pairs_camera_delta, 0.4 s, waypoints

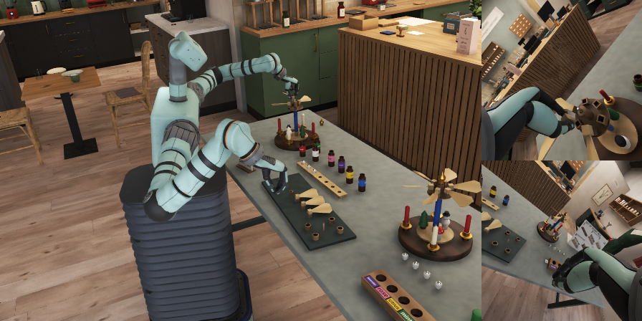R 94 78 1190, 10 88 46, 100 -8 -5, 0, tips 12 36 104, 18 44 105, 3 41 105. L 248 -307 2102, 9 88 46, -96 20 -21, 2, tips 14 -29 104, 13 -49 106, 5 -37 53. Base. Camera 928, -10 -89 -45

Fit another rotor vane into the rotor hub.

R: position x=+0 y=+0 z=+0 rotation rx=+0.1 ry=+0.0 rz=+0.0 thumb thumb_x=+0 thumb_y=+4 thumb_z=-1 index index_x=+0 index_y=-2 index_z=-1 middle middle_x=+0 middle_y=-1 middle_z=-1 | L: position x=+1 y=+2 z=+1 rotation rx=-0.2 ry=-0.3 rz=-0.2 grip=-1 thumb thumb_x=+0 thumb_y=-14 thumb_z=-5 index index_x=+3 index_y=+15 index_z=-6 middle middle_x=+0 middle_y=+0 middle_z=+0 | base forward=+0 left=+0 turn_left=+0.0
